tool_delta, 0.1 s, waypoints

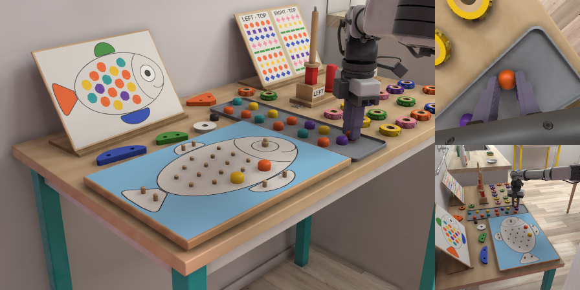R 279 408 1020, -1 100 0, 22 0 -98, 23. Base. Camera 1200, 0 40 92, 100 1 0

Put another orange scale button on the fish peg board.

R497501479500500500477
